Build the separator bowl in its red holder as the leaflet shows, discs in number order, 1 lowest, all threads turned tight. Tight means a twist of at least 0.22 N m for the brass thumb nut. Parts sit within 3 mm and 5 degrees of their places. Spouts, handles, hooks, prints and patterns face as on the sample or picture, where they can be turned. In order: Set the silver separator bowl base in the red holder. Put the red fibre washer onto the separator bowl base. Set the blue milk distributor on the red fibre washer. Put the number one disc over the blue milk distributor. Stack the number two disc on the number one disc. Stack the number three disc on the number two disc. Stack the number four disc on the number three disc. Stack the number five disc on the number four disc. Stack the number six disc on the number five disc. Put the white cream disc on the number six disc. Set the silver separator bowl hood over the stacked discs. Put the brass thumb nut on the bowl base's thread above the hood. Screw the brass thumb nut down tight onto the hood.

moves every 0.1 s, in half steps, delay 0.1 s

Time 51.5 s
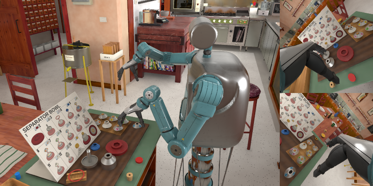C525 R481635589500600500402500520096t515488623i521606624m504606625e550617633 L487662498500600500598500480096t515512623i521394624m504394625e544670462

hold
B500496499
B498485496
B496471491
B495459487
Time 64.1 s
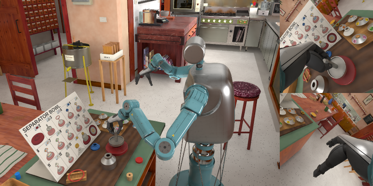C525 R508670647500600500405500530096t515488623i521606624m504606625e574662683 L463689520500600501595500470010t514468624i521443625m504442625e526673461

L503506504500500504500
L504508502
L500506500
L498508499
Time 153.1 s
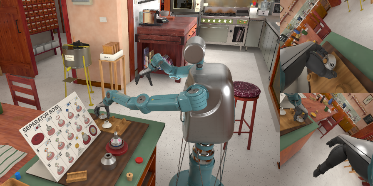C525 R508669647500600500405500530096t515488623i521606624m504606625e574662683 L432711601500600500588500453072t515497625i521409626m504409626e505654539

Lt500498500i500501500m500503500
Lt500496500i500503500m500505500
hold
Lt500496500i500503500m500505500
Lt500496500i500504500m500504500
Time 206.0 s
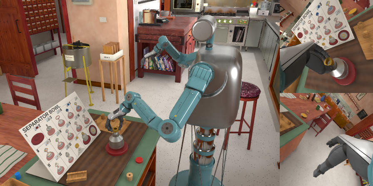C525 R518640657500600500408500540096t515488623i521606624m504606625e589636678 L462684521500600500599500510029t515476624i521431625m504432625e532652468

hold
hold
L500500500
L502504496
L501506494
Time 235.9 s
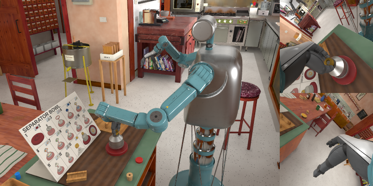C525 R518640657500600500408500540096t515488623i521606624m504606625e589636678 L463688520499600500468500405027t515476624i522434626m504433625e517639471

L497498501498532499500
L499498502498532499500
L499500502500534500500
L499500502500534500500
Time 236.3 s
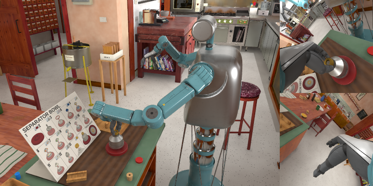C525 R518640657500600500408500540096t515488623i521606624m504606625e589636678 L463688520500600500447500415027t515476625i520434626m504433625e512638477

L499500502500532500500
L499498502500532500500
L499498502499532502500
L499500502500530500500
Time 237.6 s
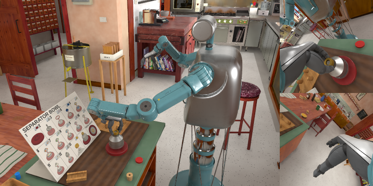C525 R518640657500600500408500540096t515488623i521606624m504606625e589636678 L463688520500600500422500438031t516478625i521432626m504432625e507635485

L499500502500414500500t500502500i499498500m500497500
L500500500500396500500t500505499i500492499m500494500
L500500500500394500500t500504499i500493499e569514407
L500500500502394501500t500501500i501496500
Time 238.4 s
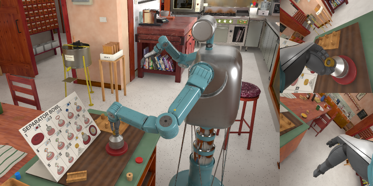C525 R518640657500600500408500540096t515488623i521606624m504606625e589636678 L462688520500600499540499409041t515482625i521425626m504425625e529639458

L498502499500394500500
L496500498500392500500
L496502498500392500500e511566564
L498502499500392500500
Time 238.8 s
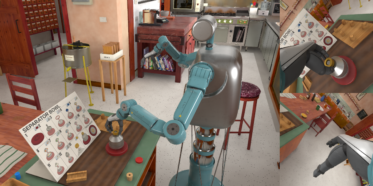C525 R518640657500600500408500540096t515488623i521606624m504606625e589636678 L462688520500600499593500462041t515481624i521425626m504425625e536650461

L498500499500392500500
L500500500498392499500
L500502500498396499500
L501502503498432499500
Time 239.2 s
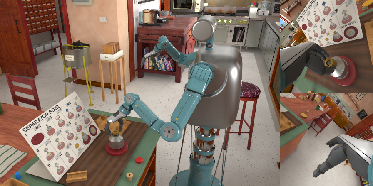C525 R518640657500600500408500540096t515488623i521606624m504606625e589636678 L462688520500600501592500540041t515481624i521425626m504425625e535662480

L503502504497474496500
hold
L502500501
L502500501500500500500t500498500i500503500m500502500
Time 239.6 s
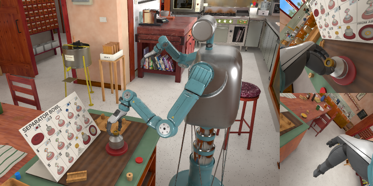C525 R518640657500600500408500540096t515488623i521606624m504606625e589636678 L462688520500600500576500565041t515481624i521425626m504425625e532664490

L500500500t500495500i500506500m500505500
Li500506500
L500502500500502500500t500495500i500506500m500505500
Lt500501500i500506500m500505500
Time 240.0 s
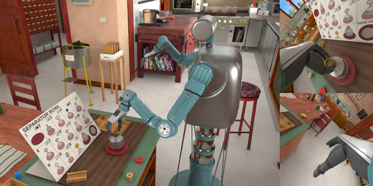C525 R518640657500600500408500540096t515488623i521606624m504606625e589636678 L462688520500600500576500565034t515478625i521430626m504429625e532664490

L500500500500504500500t500501500i500506500m500505500
L500500500500506500500i500501500m500502500
L502500501500516500500t500488498i500507498m500502499
L502500501500528500500t501476494i499513495m501505497
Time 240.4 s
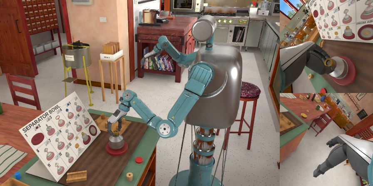C525 R518640657500600500408500540096t515488623i521606624m504606625e589636678 L462688520500600500578500562031t516479625i521433626m504433626e533664488

L500500500500534500500t502469490i499520492m501509496
L500500500500534500500i499520493e506488461
L500500500500534500500i499520493m500509497
L500500500500536500500
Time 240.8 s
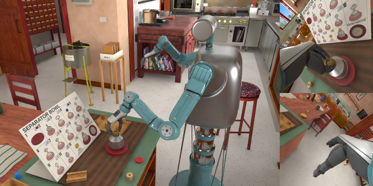C525 R518640657500600500408500540096t515488623i521606624m504606625e589636678 L462688520500600500590500544027t516476624i522434625m504433625e534663482

L500500500500536500500
L500500500500534500500
L500500500500534500500
L500500500500534500500
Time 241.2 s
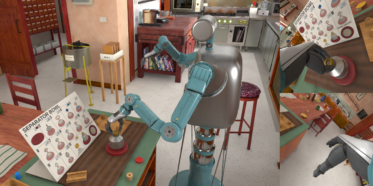C525 R518640657500600500408500540096t515488623i521606624m504606625e589636678 L462688520500600500598500519027t515476624i522434625m504433625e536660475

L498498499500534500500
L498500499500534500500
L500500500500534500500
L500498500500534500500
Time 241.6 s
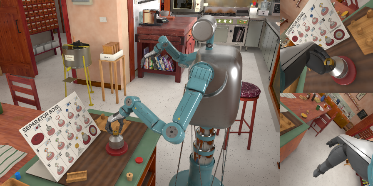C525 R518640657500600500408500540096t515488623i521606624m504606625e589636678 L462688520500600499600500494027t515476624i522434625m504433625e537657468

L498500499502534501500
L498500499502534501500
L500498500500534500500
L498498499500534500500
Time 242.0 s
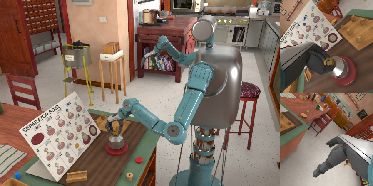C525 R518640657500600500408500540096t515488623i521606624m504606625e589636678 L462688520500600500594500465027t515476624i522434625m504433625e537651462

L498500499500534500500
L500500500500536500500
L498498499500536500500
L498498499500534500500
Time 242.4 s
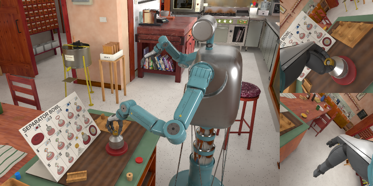C525 R518640657500600500408500540096t515488623i521606624m504606625e589636678 L463688520500600499584500445027t515476624i522434625m504433625e536647459

L498498499500534500500
L500500500500534500500
L500500500500534500500
L500498500500536500500
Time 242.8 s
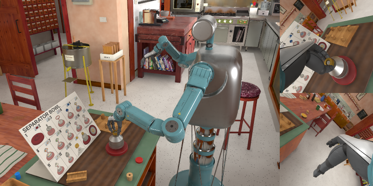C525 R518640657500600500408500540096t515488623i521606624m504606625e589636678 L463688520500600499567500426027t516476624i522434625m504433625e534644457

L500498500500536500500
L498498499500534500500
L498498499500534500500
L500500500500536500500
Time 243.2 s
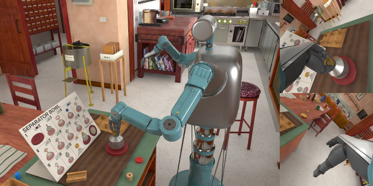C525 R518640657500600500408500540096t515488623i521606624m504606625e589636678 L463688520499600500546500411027t516476624i522434625m504433625e531642458

L500500500500536500500
L500498500500534500500
L500498500500534500500
L499500502500536500500
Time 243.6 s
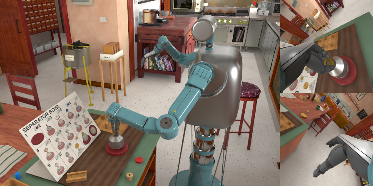C525 R518640657500600500408500540096t515488623i521606624m504606625e589636678 L463688520499600500521500402027t516476624i522434625m504433625e527642462

L499500502498536499500
L500498500498536499500
L500498500501534498500
L500500500501534498500
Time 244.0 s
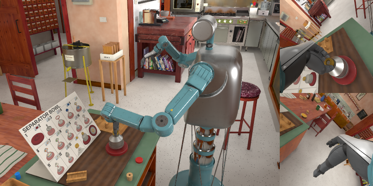C525 R518640657500600500408500540096t515488623i521606624m504606625e589636678 L463688520499600500495500400027t516476624i522434625m504433625e522642466

L500498500500536500500
L501498503498536499500
L499498502498534499500
L500498500500534500500
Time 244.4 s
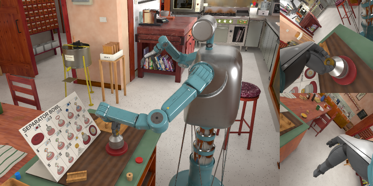C525 R518640657500600500408500540096t515488623i521606624m504606625e589636678 L463688520500600500470500405027t516476624i522434625m504433625e517641472

L502498501500536500500
L501498503500536500500
L499498502498534499500
L499498502497534501500
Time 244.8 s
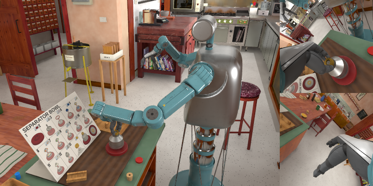C525 R518640657500600500408500540096t515488623i521606624m504606625e589636678 L463688520500600501446501416027t516476624i522434625m504433625e513639478

L500498500499536502500
L500498500500534500500
L500498500498522499500
hold
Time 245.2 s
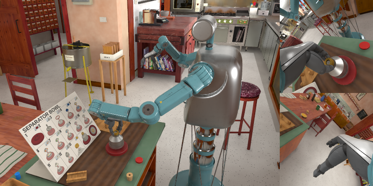C525 R518640657500600500408500540096t515488623i521606624m504606625e589636678 L463688519499600501427500432027t516476624i522434625m504433625e509637484

L501498503500502500500
hold
Lt501477493i499516495m501508497
Lt500491498i499506498m500503499
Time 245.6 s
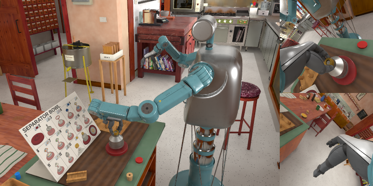C525 R518640657500600500408500540096t515488623i521606624m504606625e589636678 L463688520500600501424500435027t516476624i522434625m504433625e508636485

L500498500500498500500t500501500i500499500m500499500
L500498500500492500500t500501500
L500500500500484500500t500501500i500498500m500498500
L499500502500454500500t500501500i500498500m500498500
L499500502500418500500t500504500i500494500m500495500
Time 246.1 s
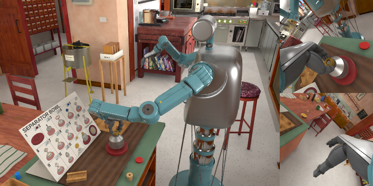C525 R518640657500600500408500540096t515488623i521606624m504606625e589636678 L463688520499600500431500427032t515479624i522432626m504431625e509637484

L500500500500400500500t500504500i500492500m500495500
L500500500500396500500i499495500e565516414
L499500502500396500500t500501500
L499500502502396501500t500499500
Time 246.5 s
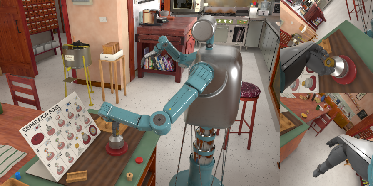C525 R518640657500600500408500540096t515488623i521606624m504606625e589636678 L463688520500600499497499400042t515482624i521425626m504426625e521642468

L500500500502398501500i500501500
L500500500502400501500
L499500502502400501500e535520488
L499500502503398499500
